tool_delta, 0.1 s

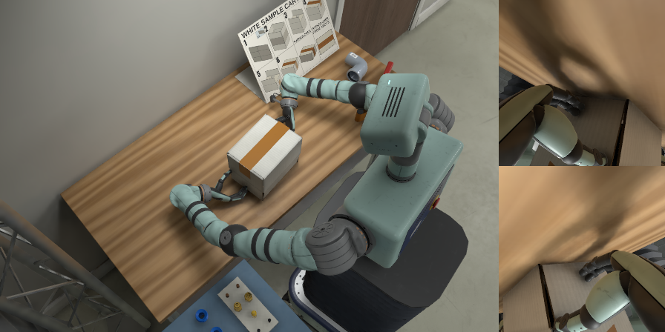R 49 1368 896, -64 -1 -77, 62 59 -52, 65, tips 13 1 104, 18 79 106, 4 78 105. L -94 1370 719, 64 -1 77, -63 -58 51, 64, tips 9 -1 104, 18 -78 105, 3 -77 104. Base. Camera 1419, -3 87 49, 100 4 0

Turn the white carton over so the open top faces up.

R497503500499500500485t505507501i500500500m500501500 L497499507501501500501t503500500i500500500m501499501 B500501500
